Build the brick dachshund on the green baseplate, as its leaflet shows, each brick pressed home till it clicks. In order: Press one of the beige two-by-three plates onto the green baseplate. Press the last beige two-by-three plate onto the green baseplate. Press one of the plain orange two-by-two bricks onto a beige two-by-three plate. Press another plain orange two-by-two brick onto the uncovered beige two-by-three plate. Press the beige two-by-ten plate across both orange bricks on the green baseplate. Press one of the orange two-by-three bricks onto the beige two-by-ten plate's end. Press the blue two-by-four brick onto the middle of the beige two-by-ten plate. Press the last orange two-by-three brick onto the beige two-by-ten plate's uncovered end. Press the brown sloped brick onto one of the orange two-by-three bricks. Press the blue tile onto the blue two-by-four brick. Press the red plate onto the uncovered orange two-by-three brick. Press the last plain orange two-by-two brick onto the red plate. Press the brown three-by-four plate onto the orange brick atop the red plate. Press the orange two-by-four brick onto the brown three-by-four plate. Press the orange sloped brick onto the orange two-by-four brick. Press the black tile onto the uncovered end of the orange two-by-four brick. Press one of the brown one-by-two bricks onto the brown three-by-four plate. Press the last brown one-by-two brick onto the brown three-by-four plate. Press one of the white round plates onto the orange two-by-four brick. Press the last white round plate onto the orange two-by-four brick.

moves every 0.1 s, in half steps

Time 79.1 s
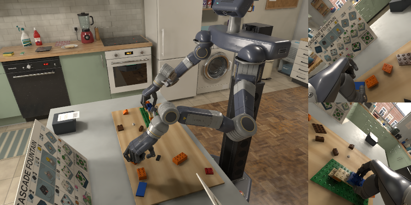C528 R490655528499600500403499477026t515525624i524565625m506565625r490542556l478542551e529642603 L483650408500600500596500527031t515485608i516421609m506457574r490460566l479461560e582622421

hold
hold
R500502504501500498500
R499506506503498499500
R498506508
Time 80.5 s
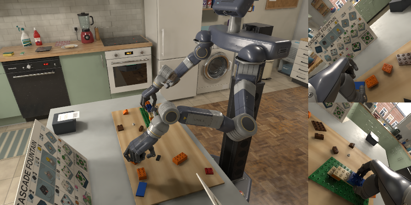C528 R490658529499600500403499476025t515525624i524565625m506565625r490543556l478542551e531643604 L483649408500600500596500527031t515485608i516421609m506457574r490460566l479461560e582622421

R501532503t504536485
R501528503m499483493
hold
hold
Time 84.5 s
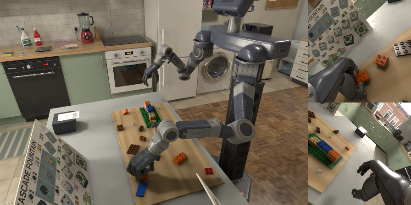C528 R494641581502600501406502467050t515514624i524579625m506579625r490540566l478539559e556643630 L483669409500600501597500526018t517477606i517432608m506457574r490460566l479461560e585630425

Lt500497500i501505500
Lt500496500i501505500
Lt500500499i500501500
Lt500496498i500505497m500500499r500500499l500499499
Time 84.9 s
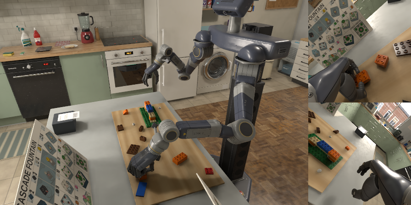C528 R494641581502600501406502467050t515514624i524579625m506579625r490540566l478539559e556643630 L483669409500600500597500526016t517476607i518434609m506457574r490460566l479461560e585630425

Lt500492497i501509496m500500497r500500497l501500497
Lt501488496i502512494
Lm500500497r500500497l501499497
L502496501t501488495i503514493m500500497r500500497l501499497
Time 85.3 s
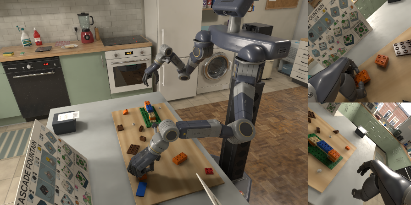C528 R494641581502600501406502467050t515514624i524579625m506579625r490540566l478539559e556643630 L483669409500600500597500526015t517475607i517434608m506456571r490460563l479460556e585630425

L502490501m500500497
L500484500m500500497r500500497l500500498
L502480501
L502486501m500500497r500499497l500500498
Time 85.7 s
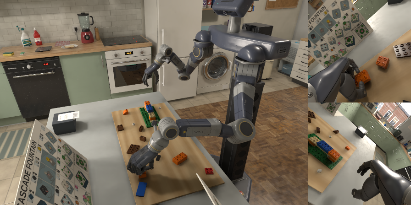C528 R494641580502600501406502467050t515514624i524579625m506579625r490540566l478539559e556643630 L483666409500600500597500526015t517475607i518434608m506456567r490460559l479460554e584629425

hold
Li501514494m500500497r500499498l500499498
L502498501
L503496504i502513494m500499498r499499498
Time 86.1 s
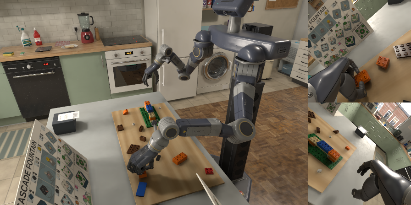C528 R494641580502600501406502467050t515514624i524579625m506579625r490540566l478539559e556643630 L483666409500600501597500526015t518475607i517434609m506456564r490459557l478459552e584629425

L504486518e503494495
L506476537m500499499r500499499l500499499
R502500501 L507474565
L511482591
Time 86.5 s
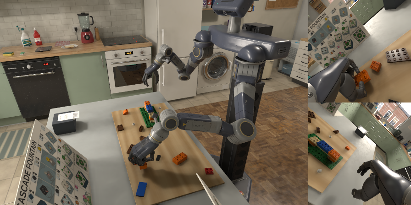C528 R494641580502600501406502467050t515514624i524579625m506579625r490540566l478539559e556643630 L484661419500600500597500526016t518475607i518434609m506455563r490458556l478458551e585629424

L514486611
L513488622e489516517
L514490625e482512518
L514490625501500498500e474510520
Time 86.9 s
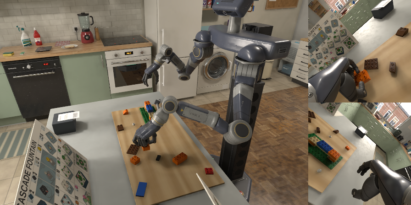C528 R494641581502600501406502467050t515514624i524579625m506579625r490540566l478539559e556643630 L487659446500600500596500526016t518475607i518434609m506455563r490458556l478458551e584633428

L516490625503500499500e466510525
L514490625e458506528
L514490625e451502533
L514490625501500498500e444500538
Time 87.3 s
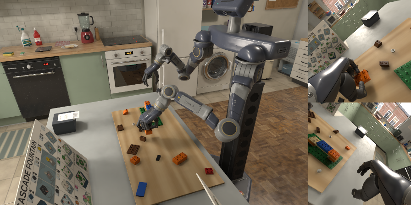C528 R494641581502600501406502467050t515514624i524579625m506579625r490540566l478539559e556643630 L489657473500600501596500526016t518475607i518434609m506455563r490458556l478458551e575635434

L516490625e441496544
L515490623e438492549
L513490617503500499500e440490554
L513490608e444490556
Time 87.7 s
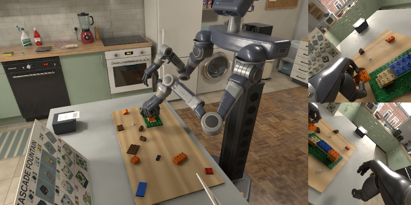C528 R494641581502600501406502467050t515514624i524579625m506579625r490540566l478539559e556643630 L492655497501600502596499527016t518475607i518434609m506455563r490458556l478458551e562634445

L512494590e453490552
L510500571e466492543
L506506544
L505512521
